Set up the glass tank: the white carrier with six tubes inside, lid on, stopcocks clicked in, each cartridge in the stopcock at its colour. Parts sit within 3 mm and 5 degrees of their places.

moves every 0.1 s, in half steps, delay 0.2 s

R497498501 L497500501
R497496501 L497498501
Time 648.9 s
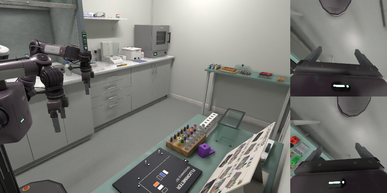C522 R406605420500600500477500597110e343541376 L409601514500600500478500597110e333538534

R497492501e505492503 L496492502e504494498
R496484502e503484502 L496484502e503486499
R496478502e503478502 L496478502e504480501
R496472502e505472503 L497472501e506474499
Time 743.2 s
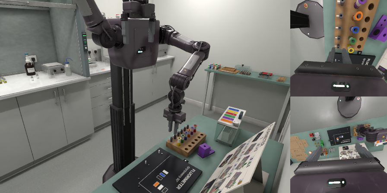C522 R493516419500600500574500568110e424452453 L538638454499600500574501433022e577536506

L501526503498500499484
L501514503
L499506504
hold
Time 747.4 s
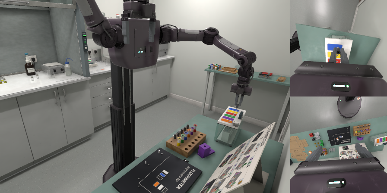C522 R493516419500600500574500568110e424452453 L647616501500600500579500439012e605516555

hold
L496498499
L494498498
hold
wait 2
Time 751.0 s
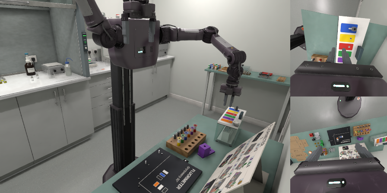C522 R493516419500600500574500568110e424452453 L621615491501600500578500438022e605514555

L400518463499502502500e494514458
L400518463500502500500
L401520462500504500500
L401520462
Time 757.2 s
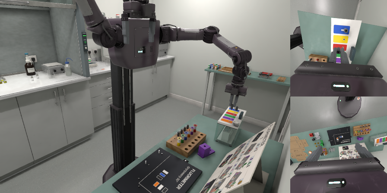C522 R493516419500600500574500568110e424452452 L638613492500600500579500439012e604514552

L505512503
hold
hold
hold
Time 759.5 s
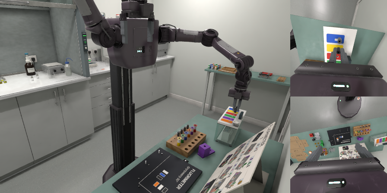C522 R492516420500600500574500568110e425452452 L641621493500600500579499439012e603519548

L495504504
hold
hold
hold
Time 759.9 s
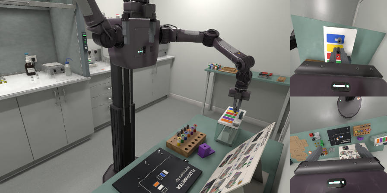C522 R494516419500600500574500568110e424452452 L641621493500600500579500439022e604518549

hold
hold
L495486504
L495470504
L488460500
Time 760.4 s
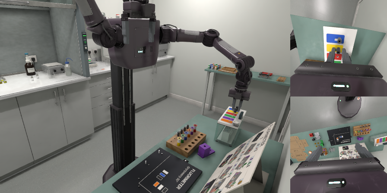C522 R493516419500600500574500568110e424452452 L641621493500600500579500439022e604518549

L473464497
L445478486500502500500
L417494477e501492503
L403506473500502500500e502498494
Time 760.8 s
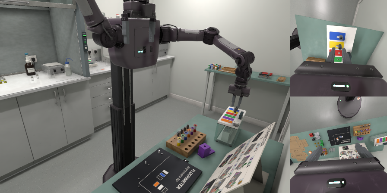C522 R493516420500600500574500568110e424452452 L637614492500600500579500439022e604515553

L399512472500504500500e499506487
L399518472e500514478
L399518472500502500500e496514473
L400520473e494514465
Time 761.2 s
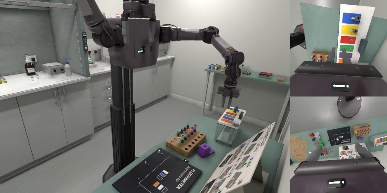C522 R493516419500600500574500568110e424452453 L616616486500600500578500437022e604515552

L400522473499502502500e492514461
L399522475499504502500
L400522473500504500500
L400524473
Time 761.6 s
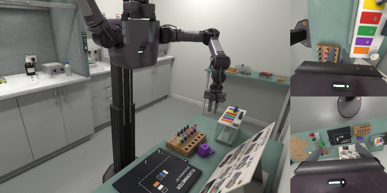C522 R493516419500600500574500568110e424452453 L597620480500600500577500436022e603517547

L400524473500502500500
L402526475500504500500
L404526476
L408528476e465526439
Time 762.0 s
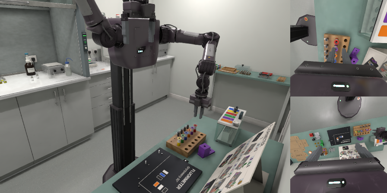C522 R493516419500600500574500568110e424452452 L572626473500600500575500434022e598525532

L414530478499502502500e463524443
L439526484
L465520492
L486510500
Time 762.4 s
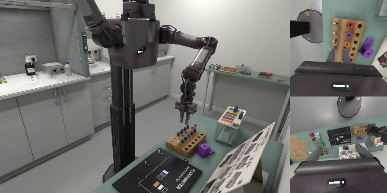C522 R493516419500600500574500568110e424452453 L554632468500600500574500433022e592529522

L498502503498502499500
hold
L501498503500500500500
L501500503
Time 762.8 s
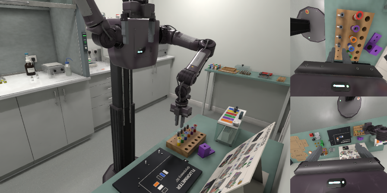C522 R493516419500600500574500568110e424452453 L550635467500600500574500433022e590531519

L501510503
L501522503
L501536503
L501546503
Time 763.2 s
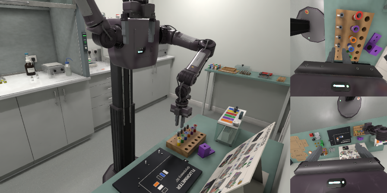C522 R493516419500600500574500568110e424452453 L550636467500600500574500433022e589533519

L499540504
L498528503500500500485
L501514503
L501506503
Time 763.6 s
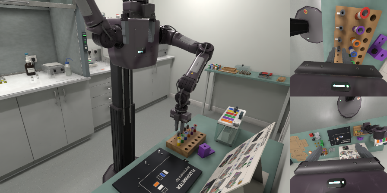C522 R493516419500600500574500568110e424452453 L550645467500600500574500433022e587538518

hold
hold
hold
hold
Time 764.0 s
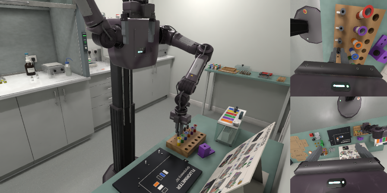C522 R493516419500600500574500568110e424452453 L550647467500600500574500433012e587538518

hold
hold
hold
L502500504
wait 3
L501482503
L501462503
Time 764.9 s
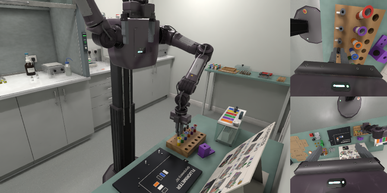C522 R493516419500600500574500568110e424452453 L550647467500600500574500433012e587538518

L501438503e513464502
L502424504e517458506
L516430508e520460513
L536446514
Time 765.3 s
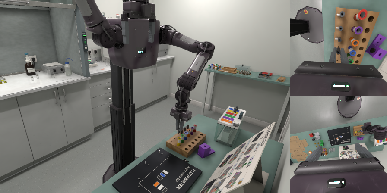C522 R493516419500600500574500568110e424452453 L550639467500600500574500433012e589534519

L565456518500498500500
L590462523
L602468526499496502500
L605472525
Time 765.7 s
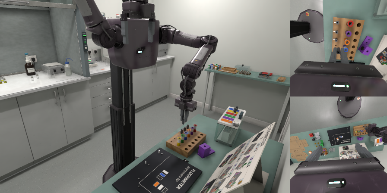C522 R493516419500600500574500568110e424452453 L561625469500600500575500433012e597524529

L602476526500498500500e521474549
L602476526501496498500e515472543
L602476526
L602478523500498500500
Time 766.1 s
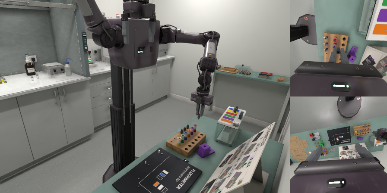C522 R493516419500600500574500568110e424452453 L584619475500600500576500435012e602518541

L603482524500496500500
L604484527
L604484527501498498500
L602486526501496498500e501492498
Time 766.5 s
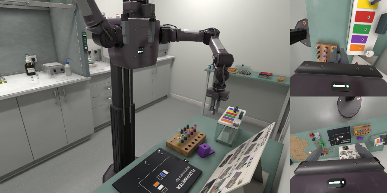C522 R493516419500600500574500568110e424452452 L607615480499600500578501437012e604516549

L597494523e499496487
L587502521498498499500e496502483
L555512514
L523520508
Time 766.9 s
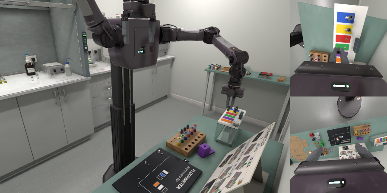C522 R493516419500600500574500568110e424452453 L630613485499600500579501438012e604515548

L505514503
L499502502
hold
hold
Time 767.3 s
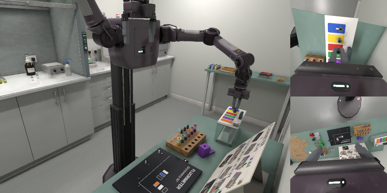C522 R493516419500600500574500568110e424452452 L636617487500600500579500439012e603516547

hold
hold
L496498499
hold
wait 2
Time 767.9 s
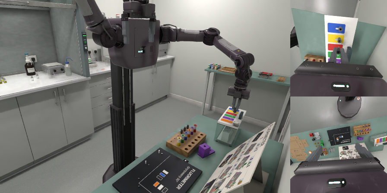C522 R493516419500600500574500568110e424452452 L636617487500600500579500439012e603516547

L497502501
L496504499
L496508499
L497512501
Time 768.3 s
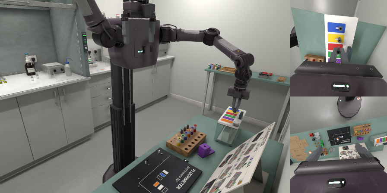C522 R493516419500600500574500568110e424452452 L635617486500600500579500439012e603517547

L498518503
L498522503
L496524502
L496530502
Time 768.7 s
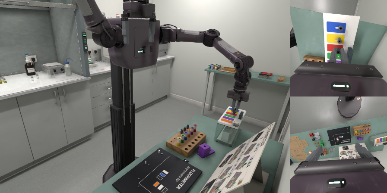C522 R493516419500600500574500568110e424452452 L635620486500600500579500439012e603518546

L498532503
L498528503502500501500
L497516505
L497506505502500501510
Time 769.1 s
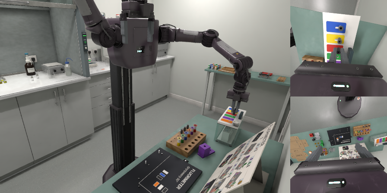C522 R492516420500600500574500568110e425452452 L635621486501600499579499439012e603519545

L497504505
hold
hold
hold
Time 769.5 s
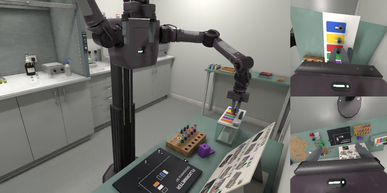C522 R494516419500600500574500568110e424452452 L635621486500600500579500439022e603519545

hold
hold
L497486505
L494470506
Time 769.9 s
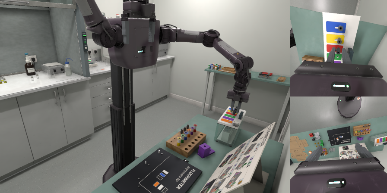C522 R493516419500600500574500568110e424452452 L635621486500600500579500439022e603519546

L490458501
L479458499
L451474494500502500500
Re508500495 L421494489e501492506
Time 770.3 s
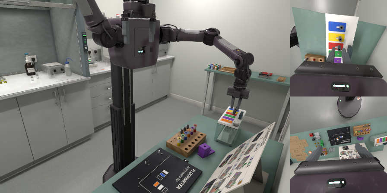C522 R493516419500600500574500568110e424452452 L634615486500600500579500439022e604516548

L403508487500502500500
L399516487500504500500
L398522484
L398526484502502501500
